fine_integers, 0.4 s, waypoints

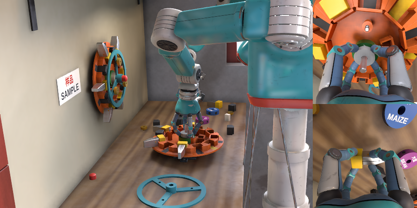R 400 -512 57, 0 0 -100, -8 100 1, 35, tips 0 -29 123, 21 0 123, 0 20 123, -28 0 123. L 336 -87 79, 5 -4 -100, -93 -36 -4, 39, tips 0 25 123, 26 0 124, 0 -28 123, -27 0 123. Base. Camera 98 1233 592, 24 -93 -29, -97 -24 -5
40033,-51195,5706,1205,-31354,-77,3463,0,-2851,12289,2092,0,12266,0,1951,12257,-2843,0,12278,33557,-8661,7881,25871,-17785,1030,3902,0,2457,12335,2576,0,12360,0,-2784,12341,-2662,0,12283,0,0,0

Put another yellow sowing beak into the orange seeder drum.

36116,-41965,7575,5980,-30640,-685,1989,0,-1762,11931,609,0,11582,0,461,11563,-1263,0,11735,33591,-8561,9254,25869,-17788,1037,5002,0,3199,12333,3211,0,12358,0,-3124,12344,-3163,0,12284,11,0,0
